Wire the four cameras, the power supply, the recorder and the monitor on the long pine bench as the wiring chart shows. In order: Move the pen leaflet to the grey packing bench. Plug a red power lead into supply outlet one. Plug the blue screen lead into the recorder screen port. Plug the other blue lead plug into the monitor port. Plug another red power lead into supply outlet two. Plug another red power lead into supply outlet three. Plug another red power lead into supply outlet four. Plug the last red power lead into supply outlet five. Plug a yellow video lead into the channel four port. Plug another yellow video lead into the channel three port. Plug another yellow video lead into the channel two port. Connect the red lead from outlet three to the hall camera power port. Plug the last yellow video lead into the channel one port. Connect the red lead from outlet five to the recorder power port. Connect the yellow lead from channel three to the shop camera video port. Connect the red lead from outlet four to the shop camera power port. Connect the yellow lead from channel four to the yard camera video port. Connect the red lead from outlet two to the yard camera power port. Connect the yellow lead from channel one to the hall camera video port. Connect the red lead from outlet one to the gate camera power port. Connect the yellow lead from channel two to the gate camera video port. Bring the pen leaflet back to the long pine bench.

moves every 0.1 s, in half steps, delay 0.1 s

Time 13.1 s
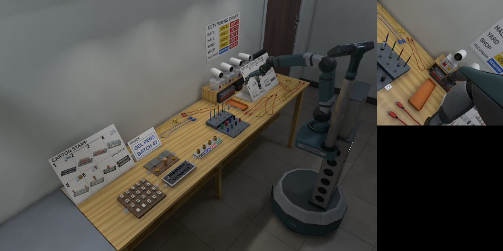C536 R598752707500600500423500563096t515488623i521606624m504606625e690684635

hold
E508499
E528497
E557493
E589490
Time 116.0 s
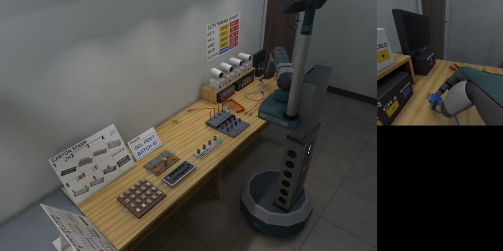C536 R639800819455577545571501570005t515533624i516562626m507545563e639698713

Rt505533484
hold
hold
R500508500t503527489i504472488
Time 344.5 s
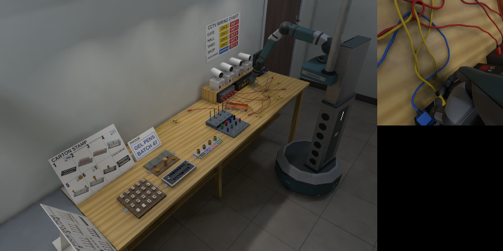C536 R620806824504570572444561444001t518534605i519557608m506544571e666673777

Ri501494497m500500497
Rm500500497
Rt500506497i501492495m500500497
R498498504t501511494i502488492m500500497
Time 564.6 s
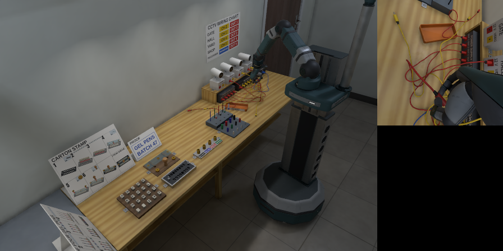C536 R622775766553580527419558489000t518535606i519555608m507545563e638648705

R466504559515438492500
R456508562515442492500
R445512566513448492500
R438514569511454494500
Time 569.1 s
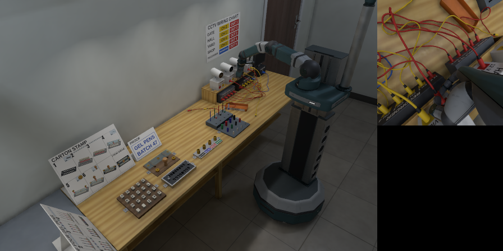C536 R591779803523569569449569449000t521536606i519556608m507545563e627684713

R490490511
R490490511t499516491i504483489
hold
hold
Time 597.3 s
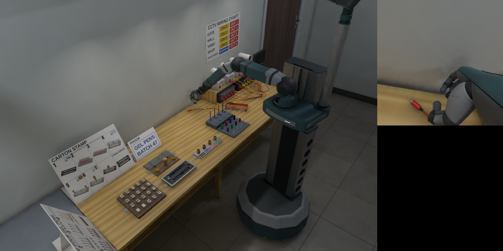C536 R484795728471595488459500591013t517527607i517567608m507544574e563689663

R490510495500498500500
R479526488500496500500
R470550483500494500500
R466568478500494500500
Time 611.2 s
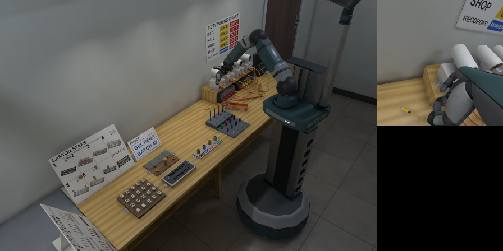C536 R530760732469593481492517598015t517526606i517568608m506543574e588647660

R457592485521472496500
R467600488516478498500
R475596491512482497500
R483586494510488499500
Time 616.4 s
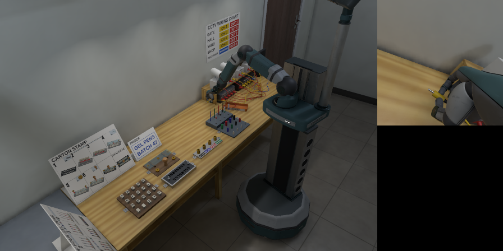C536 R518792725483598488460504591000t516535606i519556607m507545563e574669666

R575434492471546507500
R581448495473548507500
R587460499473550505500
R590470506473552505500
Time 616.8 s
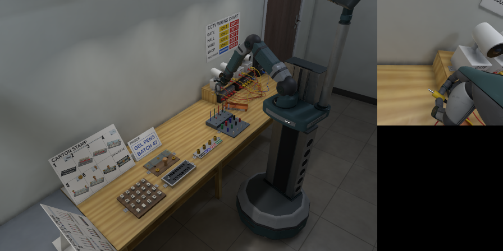C536 R533778723472593477490521597000t516535606i519556607m507545563e584653663

R591478510475552505500
R591486518477554506500
R588492526477556506500
R583502535477556504500
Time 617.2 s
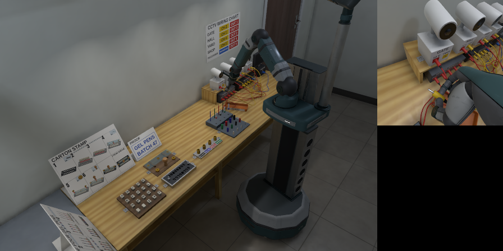C536 R551772725458587475526538589000t516535606i519556607m507545563e594646663

R573510548477556504500
R551522564479550504500
R526532577484538502500
R488534577492520501500
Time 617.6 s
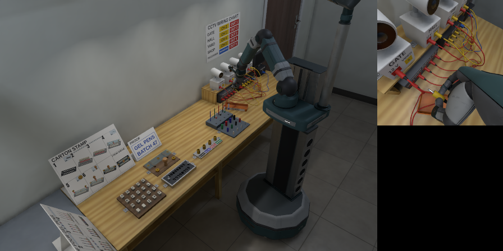C536 R565774735446582481557552564000t516535606i519556607m507545563e600650669

R456530568498502500500
R457520548
R471512527502496500500
R487504513
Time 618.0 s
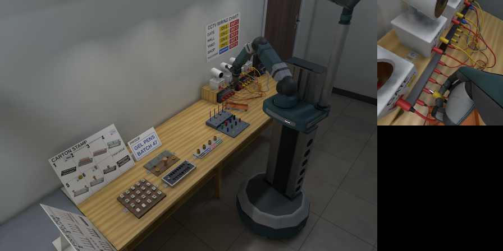C536 R559780749445581481561555557000t516535606i519556607m507545563e596665677

hold
hold
hold
R489498509
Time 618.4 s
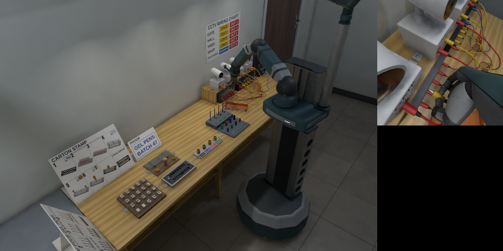C536 R557781751445581481560555558000t516535606i519556607m507545563e596666678

R480496518500498500500t505515492i503486493
R480498516
R485500512500498500500
R489500509
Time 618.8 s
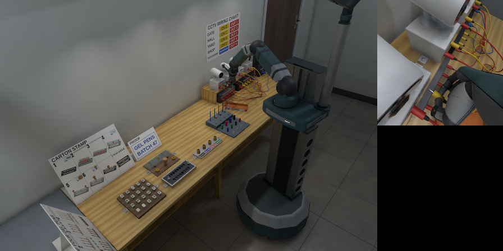C536 R553780754445581480560555559000t518535606i519556608m507545563e594669679

R493500507
R496500504
R498498504
R498498504
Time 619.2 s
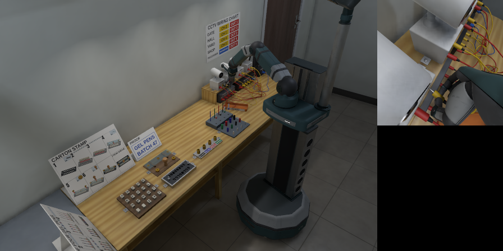C536 R552781754445581480559555559000t518535606i519556608m507545563e594671679

hold
hold
R497496506t503514493i503487492
R495496508t503511494i502489493
R495496508t503510495i502491494
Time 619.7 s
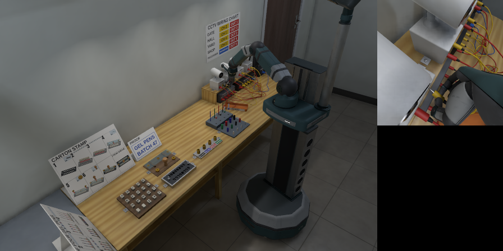C536 R552780755445581480559555559000t517535606i518556608m507545563e594671679

R495494510t504508496
Rt503507497i498491494
Ri500492495
Rt503507497i501493496
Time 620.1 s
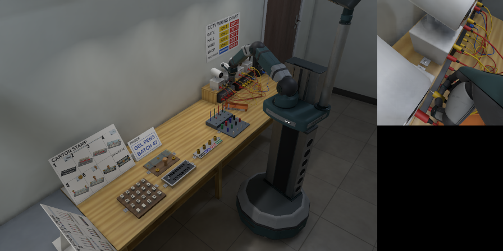C536 R552780755445581480560555559001t518535606i519556608m507545563e594671679

Rt503506498
Ri501494497
R498498502
R502500498
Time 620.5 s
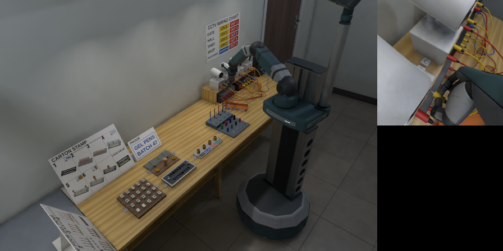C536 R552780755445581480560555559001t518535606i518556608m507545563e594671679

R504500496t502506498
R507498495500500500500
R505494494
R501492494
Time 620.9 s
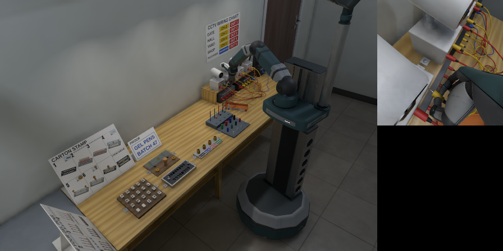C536 R553780754445581480559555559001t519534606i518556608m507545563e594670679

hold
hold
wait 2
R498502502t500507497i501492496
R496502502t501512494i503488493m500499501
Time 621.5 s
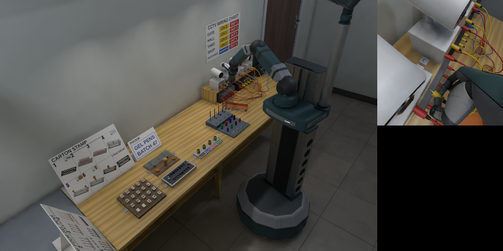C536 R553779754445581480559555559001t519534606i518556608m507545563e594669678

R494502503500498500500t501515492i503485491m500500501
R493500505
R496500504t501516492i503485491m500500499
Rm500500499
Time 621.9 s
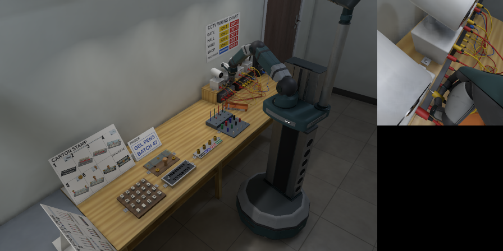C536 R552779755445581480559555559000t519535606i519556608m507545564e594670679

Ri503485490
hold
hold
R500500502t501513493i503486491
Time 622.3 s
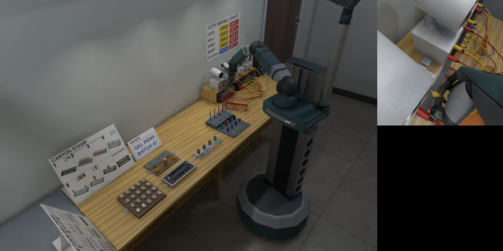C536 R552779755445581480559555559000t519536606i518556608m507545563e594670679

R502502504t501511494i502488492
R501504506t501509495i502489493
R501502506t501508496i501490494
Rt501507496
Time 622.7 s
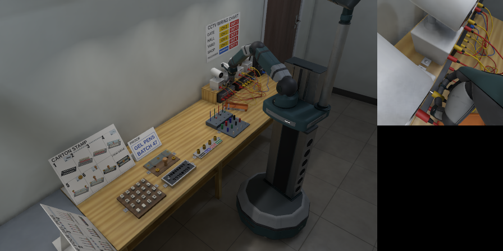C536 R552780755445581480559555559000t519536606i524556609m507545563e594671679

R496496502t501507497
Rt502506497i499491495
R500500502i500492495
hold
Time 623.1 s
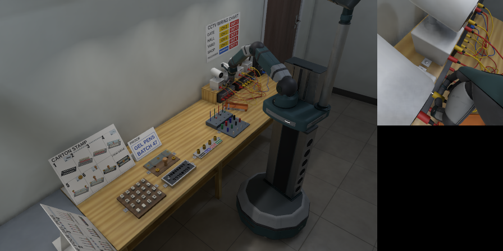C536 R552780756445581480559555559001t518535606i520556608m507545563e594672679

Rt503508497
R496500504t503514493i503487492m500500501
R493500507t504517490i504484489
R491500511
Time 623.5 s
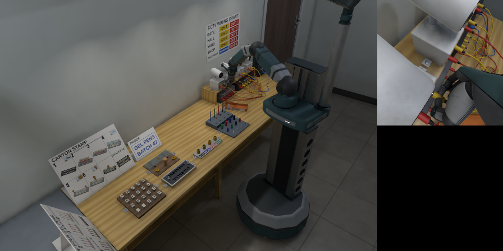C536 R552780756445581480559555560001t518535606i519555608m507545563e594672679

R489500511t504517491
R491500509m500500499
R491498509
hold
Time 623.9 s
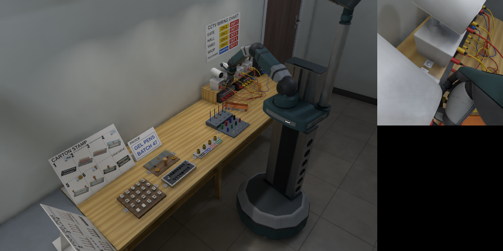C536 R551780757445581480559555559000t517535606i519555608m507545563e593674680

R491498507
R491498509
R491496509
hold
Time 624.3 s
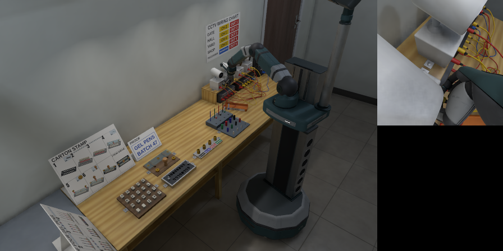C536 R550780757445581480559555559000t516535606i519555608m507545563e593674680

R493498507
hold
hold
R498498504
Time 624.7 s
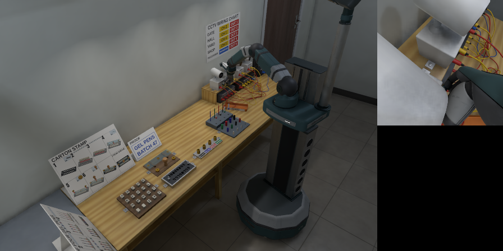C536 R550779758445581480559555559000t517535606i519555608m507545563e593674680

R500500500
R502500498
R502500498
R502500498
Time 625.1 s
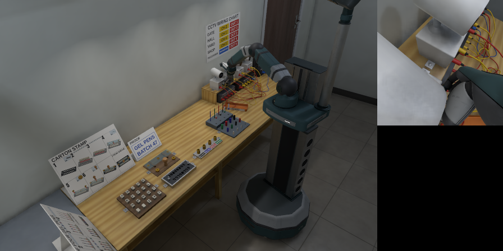C536 R550780758445581480559555560000t518535606i519555608m507545563e593674680

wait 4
R504500496
hold
hold
hold
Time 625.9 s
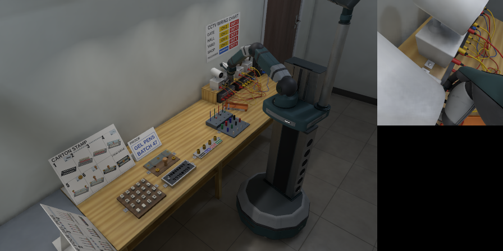C536 R550780757445581480559555560000t519535606i519555608m507545563e593673680

R500498500
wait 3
R502500498t502515492i503486491
Rt501506497i501494497
Rt500499500i500501500
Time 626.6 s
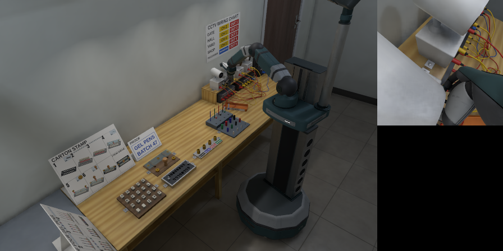C536 R550780758445581480559555560000t518535606i519555608m507545563e593673680

Rt500497500i500503500
Rt500495500i499504500
Rt500493499i499510499m500499504
Rt499493500m500499506
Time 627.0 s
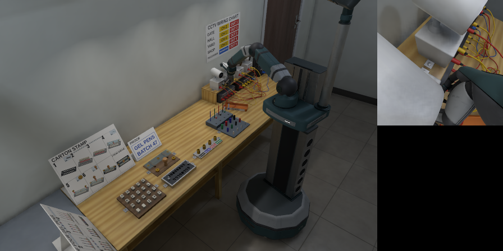C536 R551780757445581480559555559006t518531606i518559608m507545563e593673680

Rt499498500i499505499
Ri500501500m500500506
Rt500502500m500500506
R500498500
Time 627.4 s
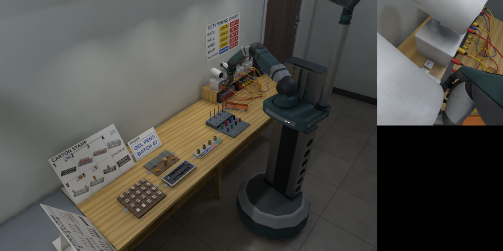C536 R550780757445581480559555559013t517527606i517566607m507544570e593673680

R512488497500502500500
R529474493500504500500
R553454476500506500500
R571436456500508500500
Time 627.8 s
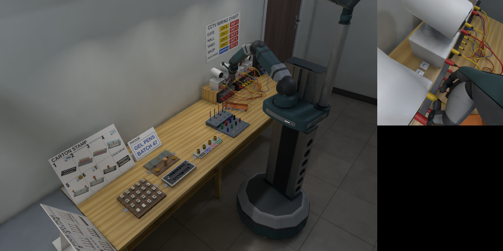C536 R555776756445581481560555558012t518528606i518566608m507544574e595670679

R570426447500508500500m500500501
R558426450498506500500
R538442464498504500500
R523462478498502500500
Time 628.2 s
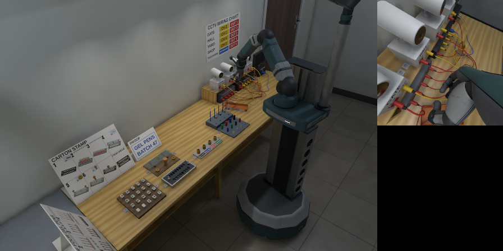C536 R568760746443581485563554555012t518528606i518566608m507544574e603650670

R511480491
hold
hold
hold
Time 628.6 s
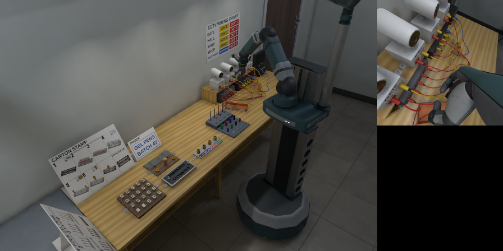C536 R571757744444581485564555554012t518528606i518566608m507544574e605645667

hold
hold
R498500500
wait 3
Rt500499503i499502504m499500502
Rt500490512i499513514m499501517
Rt502475518i500528518m498520540
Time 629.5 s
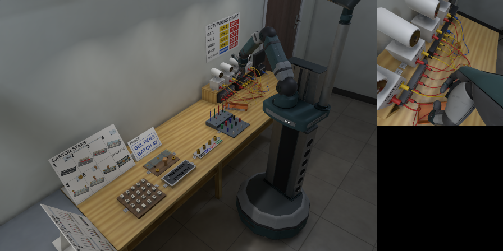C536 R570757744444581485564555554012t518528607i517566609m506544575e605645667

Rt499469515i501534511m498545547
Rt499472506i505525502m499555533
Rt497483499m500541512
Rt498491498i503504499m500525501
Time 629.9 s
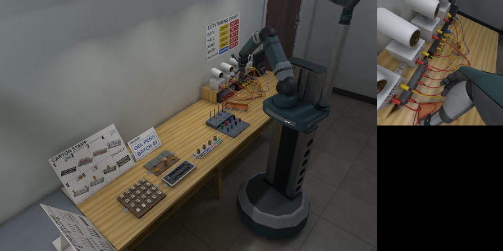C536 R570757744444581485564555554087t517494625i519603625m504590626e605645667

hold
Rm500506499
Rt500503501i500495501m500498499
R493496491500496500500t500512501i500485501m500488499
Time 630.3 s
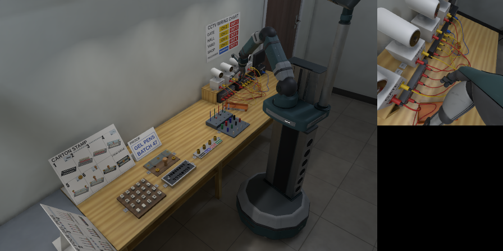C536 R570757744444581485564555554096t515488623i521606624m504606626e605645667

R485494476500488498500t500515501i500485501m500488500
R471488455500474496500t500512500i500488500m500487500
R459484435501462494500t500510500i500489500m500487501
R452480424501456494500t500512500i500489500m500488500
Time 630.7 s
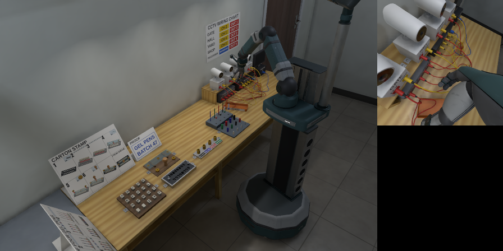C536 R566755737448582477557553563072t516503624i521589625m504591625e603641662

R448478420501454494500t500507500i500496500m500494500
R448480420499452492500t500504500i500496500m500495500
R448480420499452492500t500503500
R446480420501452494500t500505500i500495500m500498500
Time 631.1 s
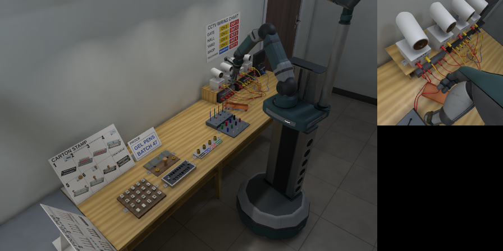C536 R557751721461585464537551578055t516512625i521581626m504582625e600636655

R446480420501450494500t500501500i500499500m500498500
R446480420501450494500t500505499i500496499m500497499
R446480420501450494500t499500500i500501500m500499500
R446480422501450494500
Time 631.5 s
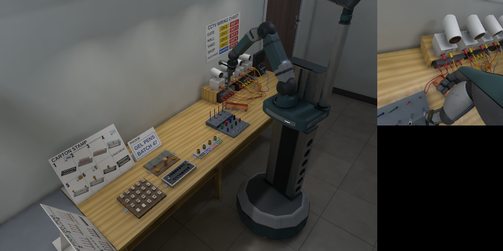C536 R547747704481586454508549587049t516515624i521578625m504579625e597632646

R446480422501448494500t500498500
R446480422503448494500t500499500
R446480420502448496500
R448480420503448494500
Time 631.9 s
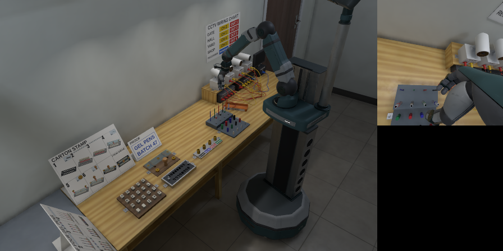C536 R537743687503588452476547585049t515515624i521579626m504579625e594629638

R448482422501448494500
R448482422502448496500
R448480422502448496500
R448480420502448496500
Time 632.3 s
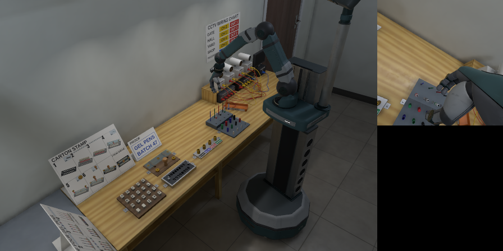C536 R528739670524588459447547570049t515514624i521579626m504579625e591627631

R446482420502448496500
R446482420502448496500
R448480420502448496500
R450480420502450496500
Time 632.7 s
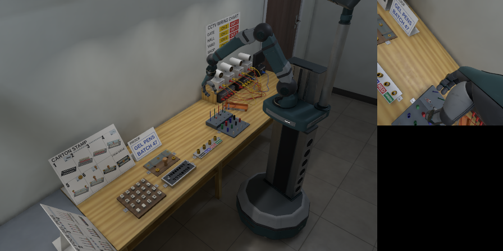C536 R518735654541588474425548545049t515514624i521579626m504579625e587627624

R450482420502450496500
R448482420502448496500
R449482418502448498500
R451482418504448498500
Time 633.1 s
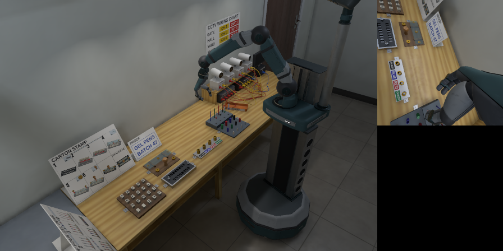C536 R507731638550587494414550513049t515514624i521579626m504579625e582629618

R451482418502450498500
R454482425502454498500
R461486435502460498500
R473490453502472498500
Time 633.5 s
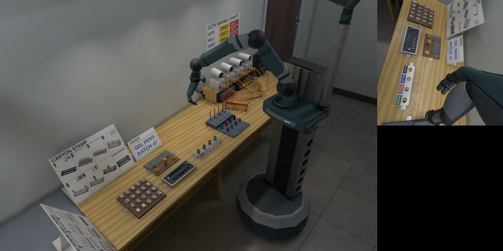C536 R496726620548586518417551479049t515514624i521579626m504579625e574633610

R483494470500482500500
R492496485500490500500
R497498494500498500500
hold
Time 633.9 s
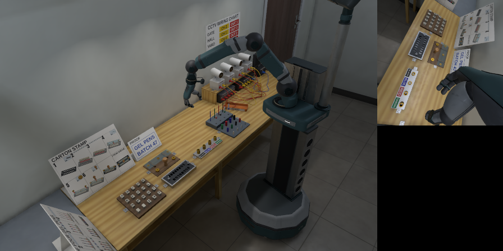C536 R493725614546585524420552469049t515514624i521579626m504579625e573634609

R500500500
hold
B500500509
B500500525
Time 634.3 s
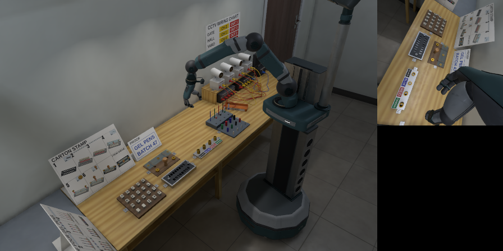C536 R493725614546585524420552469049t515514624i521579626m504579625e573634609

R500500498 B500500542
B500500552
R500500498 B500500554
B500500545
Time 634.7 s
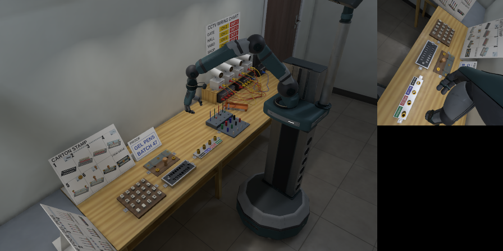C536 R494725595543585530425552459049t515514624i521579626m504579625e574634602

B500500529
R499500502 B501500511
R499500504 B504500500
B510500498
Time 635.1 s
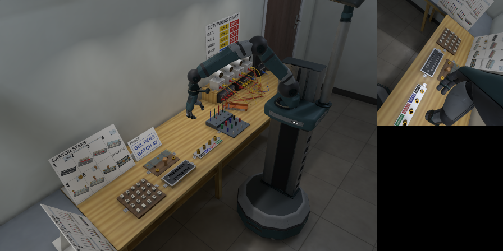C536 R495725585541585533428552454049t515514624i521579626m504579625e575634595

B517500499
B523500499
B528500498
B534500498
